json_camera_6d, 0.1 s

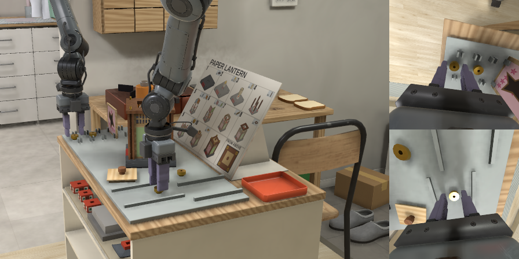R -91 136 1407, -1 95 30, 48 27 -83, 35. L -392 6 1795, -2 95 31, 90 -12 42, 35. Base. Camera 1362, 2 -95 -31
{"right": {"position": [-0.091, 0.136, 1.407], "rotation": [0.877, -0.134, 0.462, 0.481, 0.273, -0.833], "gripper": 0.035}, "left": {"position": [-0.392, 0.006, 1.795], "rotation": [-0.435, -0.281, 0.855, 0.900, -0.120, 0.419], "gripper": 0.035}, "base": [0.000, 0.000, 0.000]}

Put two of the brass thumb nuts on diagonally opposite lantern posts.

{"right": {"position": [-0.092, 0.145, 1.410], "rotation": [0.876, -0.135, 0.463, 0.482, 0.273, -0.832], "gripper": 0.035}, "left": {"position": [-0.392, 0.016, 1.798], "rotation": [-0.435, -0.281, 0.855, 0.900, -0.121, 0.418], "gripper": 0.035}, "base": [0.000, 0.000, 0.000]}
